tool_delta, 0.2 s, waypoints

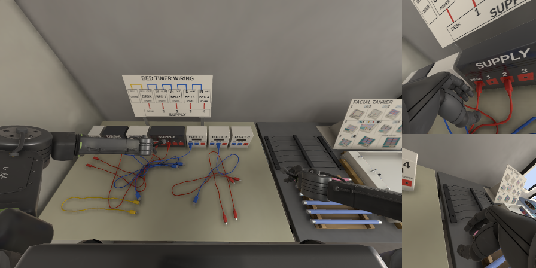R 379 572 228, -10 99 10, 71 0 71, 27, tips 13 19 104, 17 59 105, 3 59 105, -11 59 102, -23 62 91. L -257 618 402, 10 99 7, 56 0 -83, 28, tips 13 -19 104, 18 -60 105, 3 -60 105, -10 -60 102, -23 -61 92. Base. Head 0 50. Camera 705, 0 77 64, 100 0 0

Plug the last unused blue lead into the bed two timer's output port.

R500501500500500500501t500500500i500501500m500500500r500500500l500499500 L541562511493502546501t500500500i500500500m500499500r500500500l500501500 B500500500 E500500
